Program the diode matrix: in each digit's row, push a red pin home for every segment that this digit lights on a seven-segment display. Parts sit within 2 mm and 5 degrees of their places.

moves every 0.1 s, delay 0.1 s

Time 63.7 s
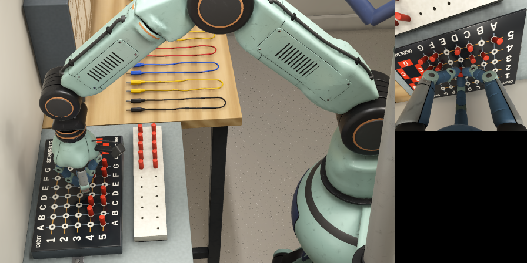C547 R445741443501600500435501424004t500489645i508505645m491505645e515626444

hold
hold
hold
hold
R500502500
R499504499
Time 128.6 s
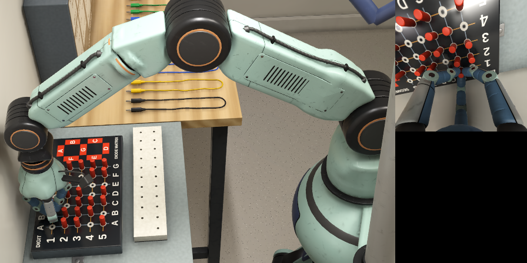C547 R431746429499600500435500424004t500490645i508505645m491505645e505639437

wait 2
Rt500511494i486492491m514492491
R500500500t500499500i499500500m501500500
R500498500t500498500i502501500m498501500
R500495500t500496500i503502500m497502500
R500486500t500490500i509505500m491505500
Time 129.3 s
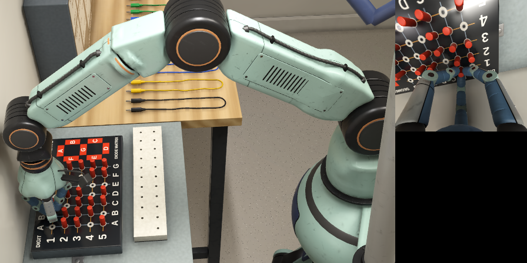C547 R431745429500600500435500424008t500488646i510506646m490506646e505638437

R501476501t500475500i523513500m479512500
R505465502t500471501i530517501m471517501
R511457504t500465501i532518501m468519501
R519454507m474515500
R528456511i513507500
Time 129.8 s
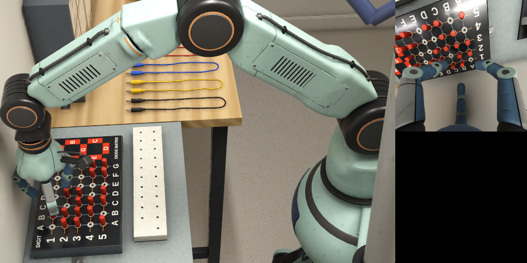C547 R433730429499600500435500424069t500457647i537522647m464521647e511630437

R533461513m494503500
R534465513t500498500m499500500
R533471512
R530478511
R521486508
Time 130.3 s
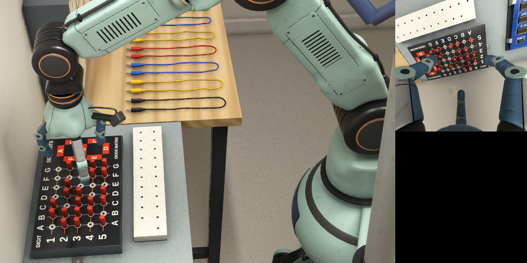C547 R450709436499600500435499424100t500442647i550529647m449529647e530612441

R512492504
R505497501
hold
hold
hold
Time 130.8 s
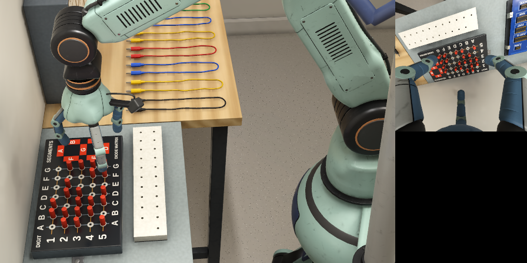C547 R457705438500600500435500424100t500442647i550529647m449529647e536607442

hold
hold
hold
hold
hold
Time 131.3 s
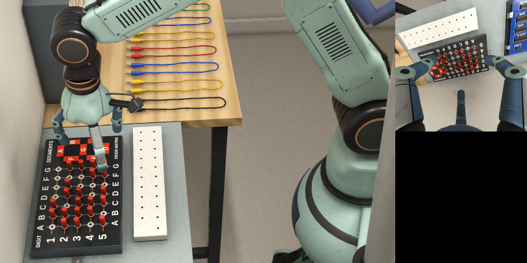C547 R457705438500600500435500424100t500442647i550529647m449529647e536608442

hold
hold
hold
hold
hold
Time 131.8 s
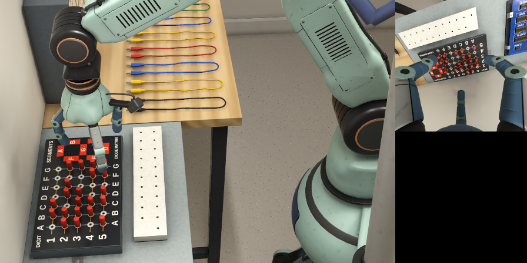C547 R457705438500600500435500424100t500442647i550529647m449529647e536608442

done
